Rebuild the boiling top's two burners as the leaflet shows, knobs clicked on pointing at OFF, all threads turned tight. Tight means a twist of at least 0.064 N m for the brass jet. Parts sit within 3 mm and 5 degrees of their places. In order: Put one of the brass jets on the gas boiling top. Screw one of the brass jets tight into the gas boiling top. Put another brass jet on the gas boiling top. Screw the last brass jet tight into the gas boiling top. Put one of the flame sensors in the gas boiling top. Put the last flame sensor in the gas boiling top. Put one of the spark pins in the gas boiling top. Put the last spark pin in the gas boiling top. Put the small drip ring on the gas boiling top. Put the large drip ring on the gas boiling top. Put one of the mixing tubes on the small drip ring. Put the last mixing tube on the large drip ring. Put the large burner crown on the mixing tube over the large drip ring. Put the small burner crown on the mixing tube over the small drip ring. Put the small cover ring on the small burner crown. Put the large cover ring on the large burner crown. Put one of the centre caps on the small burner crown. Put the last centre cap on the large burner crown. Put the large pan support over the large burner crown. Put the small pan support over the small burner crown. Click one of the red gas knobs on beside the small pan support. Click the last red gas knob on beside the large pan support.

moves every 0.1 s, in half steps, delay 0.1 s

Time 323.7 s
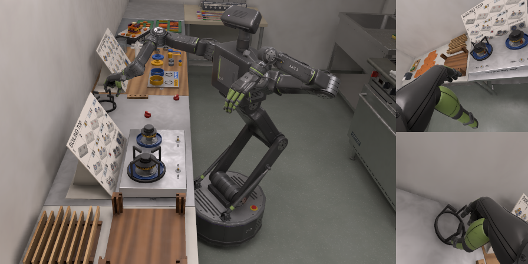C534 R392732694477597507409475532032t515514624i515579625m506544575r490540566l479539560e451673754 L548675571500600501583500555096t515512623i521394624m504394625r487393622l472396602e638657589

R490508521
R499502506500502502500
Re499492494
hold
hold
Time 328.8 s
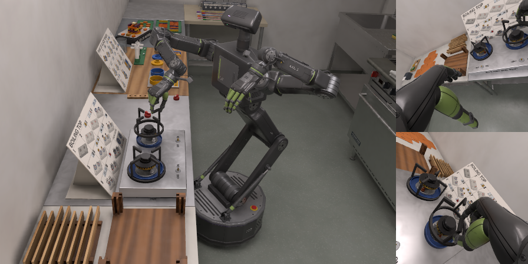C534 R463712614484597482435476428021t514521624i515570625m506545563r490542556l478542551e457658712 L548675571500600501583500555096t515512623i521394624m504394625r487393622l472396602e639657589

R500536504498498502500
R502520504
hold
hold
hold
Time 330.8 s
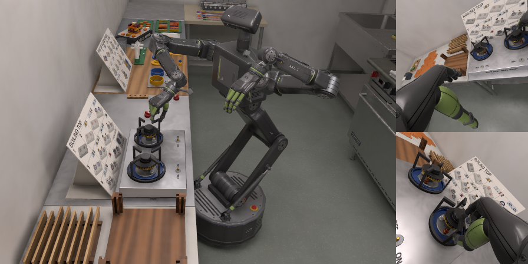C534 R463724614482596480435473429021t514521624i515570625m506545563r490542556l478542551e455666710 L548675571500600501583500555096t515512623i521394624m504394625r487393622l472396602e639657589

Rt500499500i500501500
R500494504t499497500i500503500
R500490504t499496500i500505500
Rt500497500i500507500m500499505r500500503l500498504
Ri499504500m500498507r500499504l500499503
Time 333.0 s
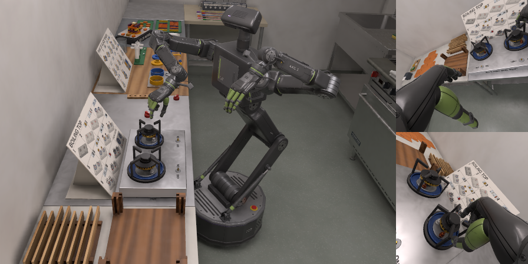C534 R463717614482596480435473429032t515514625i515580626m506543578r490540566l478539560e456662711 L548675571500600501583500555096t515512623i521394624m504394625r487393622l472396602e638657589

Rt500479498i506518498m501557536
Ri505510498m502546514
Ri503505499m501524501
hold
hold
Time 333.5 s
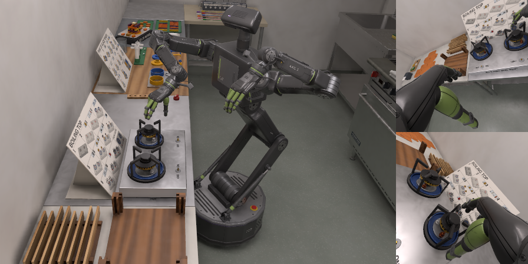C534 R463717614482596480435473429096t515488623i523606624m506604626r490540566l478539560e456662711 L548675571500600501583500555096t515512623i521394624m504394625r487393622l472396602e638657589

R495504525502500498500t500516501i500489501m500488500
R487512550504498498500i500488501
R480522573506496495500t500514501i500488500m500488500
R476532589507496491500t500512500i500490500m500488500
R473540598511494489500t500514500i500489500m500488500e484510590
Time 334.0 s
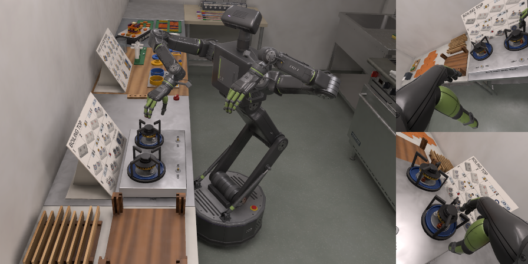C534 R460719623484597482436476427075t515503624i523593626m506594625r490540566l478539560e453663719 L548675571500600501583500555096t515512623i521394624m504394625r487393622l472396602e638657589

R472544596513494489500t500512500i500489500m500488500
R472544594513494490500t500511500i500489500m500488500
R471544596511494491500t500509500i500488500m500488500
R469542596509494493500t500509500i500488500m500488500
R469542598509496493500t500500499i500498500m500498500
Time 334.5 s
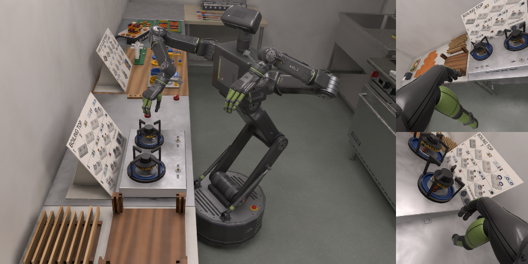C534 R453731648494599492438490422038t515521625i523575626m506574625r490540566l478539560e451668744 L548675571500600501583500555096t515512623i521394624m504394625r487393622l472396602e638657589

R471542598507496493500t501510497i500494498m500495498r500500498l501500498e520516586
R471542598508498495500t500502499i500497499m500498499r501500500l501500500
R474542593506498497500t501511498i500493499m500493498r500500499l500501499
R478540587504498498500t501517495i499491498m500491497r500500497l500500498
R482532570t499498502i500500501m500499502r500500501l500500501
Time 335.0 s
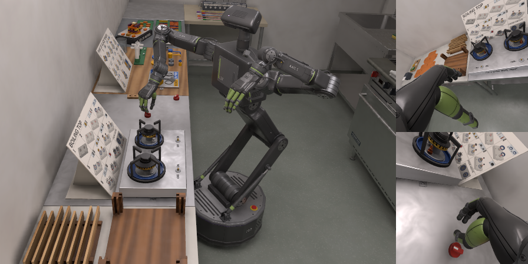C534 R445743674499600498440498420020t516530623i523565624m506566624r490540565l479539559e456673768 L548675571500600501583500555096t515512623i521394624m504394625r487393622l472396602e638657589

R489522547502500498500t500499501i500500501m500500501r500500501l500500501
R495510523t499491503i501504501m500503502r500500502l500500502
Rt500495501m500502500
R500498500m500502501
Ri500501501
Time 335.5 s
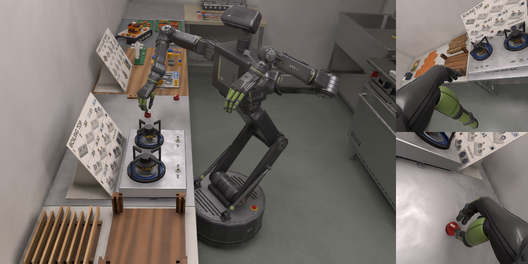C534 R442749685500600500441500419018t515531624i524564625m506564625r490540566l478539560e461677778 L548674571500600501583500555096t515512623i521394624m504394625r487393622l472396602e638657589

hold
hold
R500500500
R500500498
hold
hold
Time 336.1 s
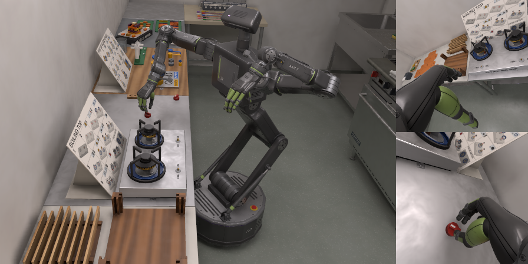C534 R442749685500600500441500419021t515529624i524565626m506565625r490540566l478539560e461677778 L548674571500600501583500555096t515512623i521394624m504394625r487393622l472396602e638657589

hold
R498508502
R498518500500502500500
R500524500
R500520500t500504501i500494500m500495500
R500514502
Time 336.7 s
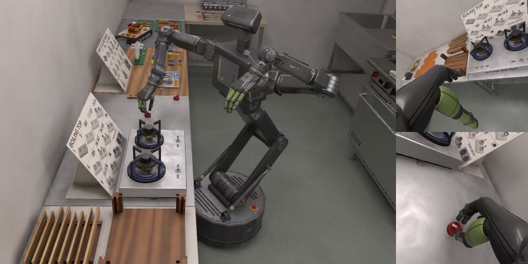C534 R442752685500600500440500420021t515529624i524565626m506565625r490540566l478539560e460678777 L548674571500600501583500555096t515512623i521394624m504394625r487393622l472396602e638657589

R500506502t500505500i500493500m500495500
Rt500506500i500493500m500495500
Rt500506500i500493500m500495500
R502500500t500503499i499497499m500499499
Rt501512496i498495497m500496497r500500499l501500499
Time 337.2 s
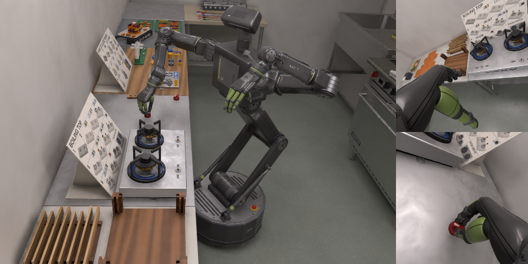C534 R442754685500600500440500420009t515533626i524557627m506558626r490540566l478539560e460679776 L548674571500600501583500555096t515512623i521394624m504394625r487393622l472396602e638657589

Rt502520492i498491496m500492496r500500497l501500497
Rt503524490i498488495m499489495
Rr500500497l501500497
Rt503523491i497487495m499489495r500500497l501500497
R500496502r500500497
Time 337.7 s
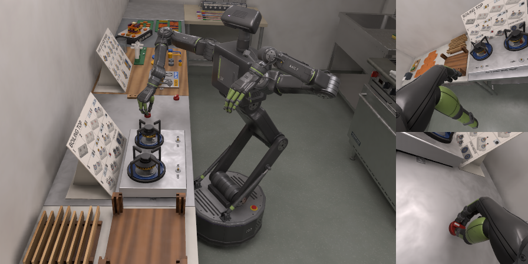C534 R442755685500600500440500420007t515536624i524556626m506558625r490540563l479539557e460679776 L548674571500600501583500555096t515512623i521394624m504394625r487393622l472396602e638657589

R500488502r500500497l500500498
R502478498
R507478489500506500500r500501498l500501498
R515482476500512500500e485486472
R531482452500516500500
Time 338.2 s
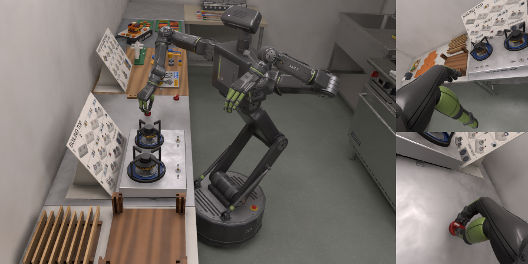C534 R443751684500600500439500421007t515535624i524556626m506558625r491540559l479539553e460678776 L548674571500600501583500555096t515512623i521394624m504394625r487393622l472396602e638657589

R545476431500520502500r499501499l500501499
R555474419500522502500
R557468417500522500500e469482385
R557468419500520500500r500501499l500501499
R556464421500522500500
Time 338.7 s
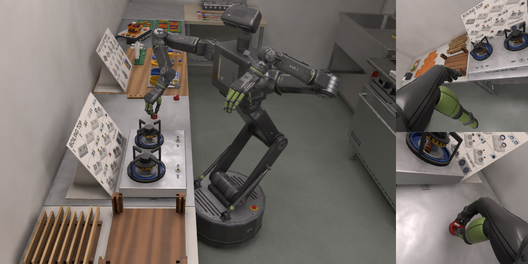C534 R454745666500600500425500433007t515535624i524556626m506558625r490541557l479541552e451674753 L548675571500600501583500555096t515512623i521394624m504394625r487393622l472396602e639657588

R556462423500524500500
R556462423500524500500
R556462421500524500500
R556460421500526500500
R556462423500530502500
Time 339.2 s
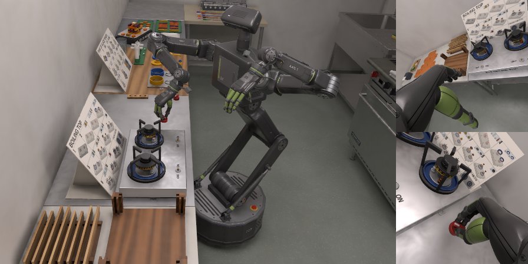C534 R470736644500600500413500451007t515535624i524556626m506558625r490542556l478542551e452669720 L548675571500600501583500556096t515512623i521394624m504394625r487393622l472396602e638657589

R554464422498532502500
R551472416498534500500
R545484412500534500500e567512394
R537504415500530500500e567538402
R529520420498524500500
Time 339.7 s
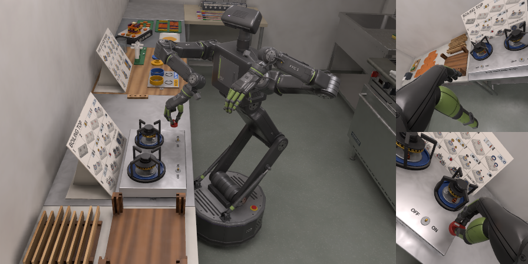C534 R483728621500600500402500480007t515535624i524556626m506558625r490542556l478542551e466668689 L549675571500600501583500555096t515512623i521394624m504394625r487393622l472396602e638657589

R517524440498516500500
R510520461498510500500e538528462
R502510484e518520482
Re507508493
R498498502
